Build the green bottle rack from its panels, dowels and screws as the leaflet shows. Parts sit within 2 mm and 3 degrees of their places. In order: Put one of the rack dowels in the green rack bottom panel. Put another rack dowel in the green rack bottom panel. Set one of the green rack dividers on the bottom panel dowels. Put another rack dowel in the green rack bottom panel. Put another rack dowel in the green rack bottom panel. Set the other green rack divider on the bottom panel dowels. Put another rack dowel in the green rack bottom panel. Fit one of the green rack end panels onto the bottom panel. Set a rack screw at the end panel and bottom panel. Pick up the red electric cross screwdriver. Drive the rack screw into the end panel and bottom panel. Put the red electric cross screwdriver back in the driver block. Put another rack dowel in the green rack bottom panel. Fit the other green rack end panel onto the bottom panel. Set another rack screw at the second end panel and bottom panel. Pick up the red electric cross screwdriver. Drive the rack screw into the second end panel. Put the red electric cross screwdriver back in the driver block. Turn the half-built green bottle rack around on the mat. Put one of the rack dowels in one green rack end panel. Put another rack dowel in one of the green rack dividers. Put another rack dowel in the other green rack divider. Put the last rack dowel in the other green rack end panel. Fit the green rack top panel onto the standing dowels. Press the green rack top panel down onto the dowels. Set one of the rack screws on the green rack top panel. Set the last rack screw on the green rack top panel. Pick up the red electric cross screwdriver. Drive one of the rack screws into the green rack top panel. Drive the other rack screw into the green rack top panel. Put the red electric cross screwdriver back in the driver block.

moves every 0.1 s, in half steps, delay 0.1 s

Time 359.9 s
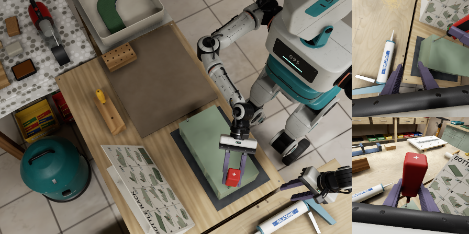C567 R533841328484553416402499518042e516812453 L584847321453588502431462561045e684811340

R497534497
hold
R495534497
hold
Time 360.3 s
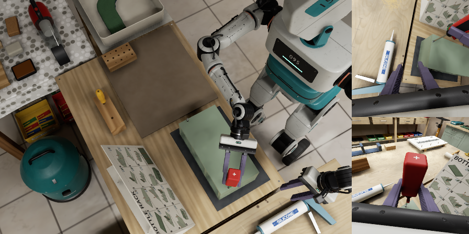C567 R533841328484553416402499518042e516812453 L584847321453588502431462561045e684811340

hold
hold
hold
R495534497
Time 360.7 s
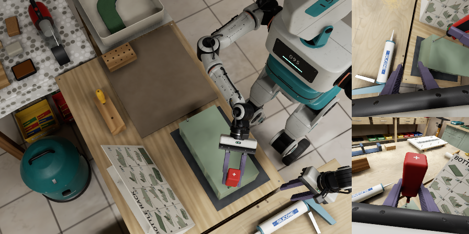C567 R533841328484552416402499518042e515812454 L584847321453588502431462561045e684811340

hold
hold
R498534499
R498536499
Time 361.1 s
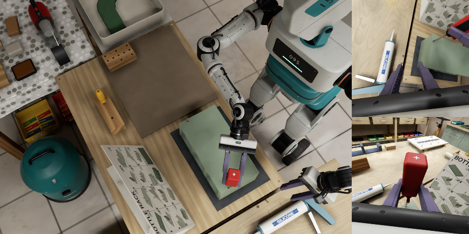C567 R533841328484553416402499518042e515812454 L584847321453588502431462561045e684811340

hold
R495536497
hold
hold
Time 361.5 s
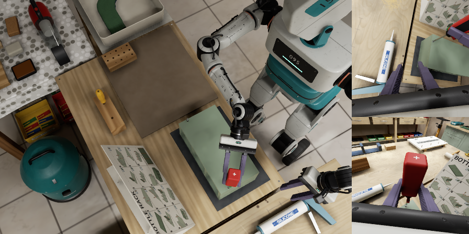C567 R533842328484552416402499518042e515812454 L584847321453588502431462561045e684811340

R495534497505504496500
hold
hold
hold
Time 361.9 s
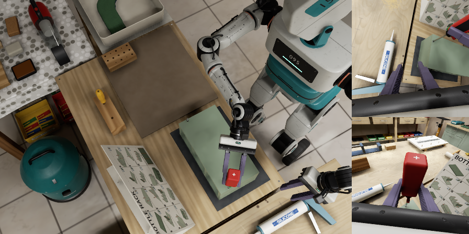C567 R533842328485553416402499518042e515812454 L584847321453588502431462561045e684811340

hold
hold
R498534499
hold
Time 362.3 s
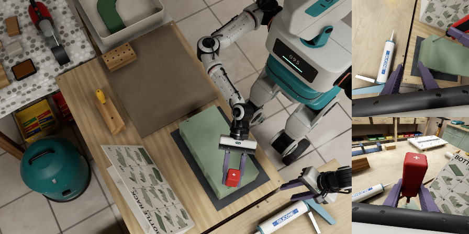C567 R533842328485553416402499518042e515812454 L584847321453588502431462561045e684811340

hold
R496536499
hold
hold
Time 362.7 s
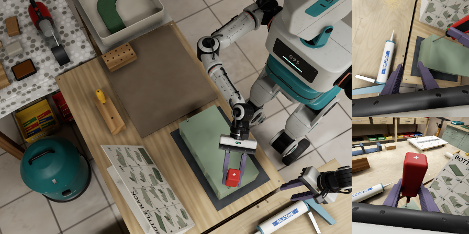C567 R533842328485552416402499518042e515813454 L584847321453588502431462561045e684811340

R495536497
hold
hold
hold
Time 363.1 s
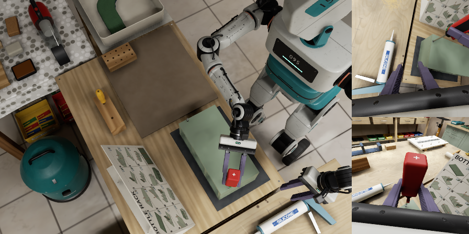C567 R533842328485553416402499517042e515813454 L584847321453588502431462561045e684811340

hold
hold
R498536499
hold
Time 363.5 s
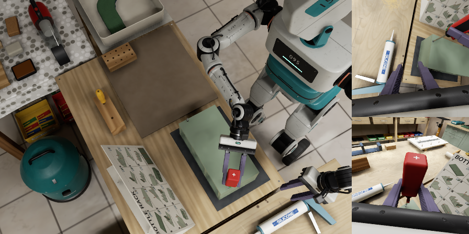C567 R533842328485553416402499517042e515813454 L584847321453588502431462561045e684811340

hold
R495536497
hold
hold
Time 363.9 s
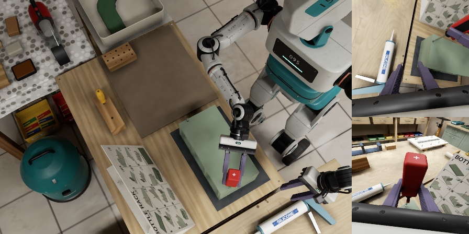C567 R533842328485553416402499517042e515813454 L584847321453588502431462561045e684811340

hold
hold
R496536499
hold
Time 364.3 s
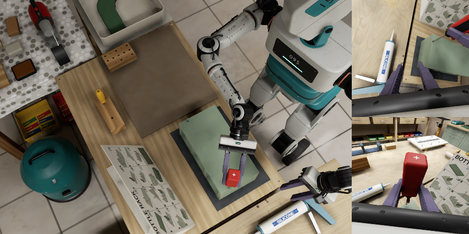C567 R533843328485553416402499517042e515813454 L584847321453588502431462561045e684811340

hold
hold
hold
hold
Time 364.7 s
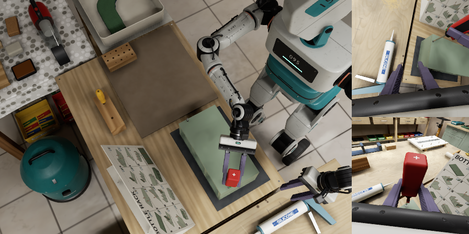C567 R533843328485552416402499517042e515813454 L584847321453588502431462561045e684811340

hold
R495536497
hold
hold
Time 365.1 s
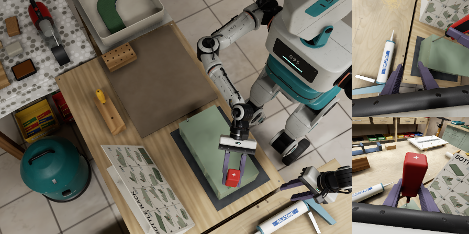C567 R533843328485552416402499517042e515813454 L584847321453588502431462561045e684811340

hold
hold
R496536499
hold
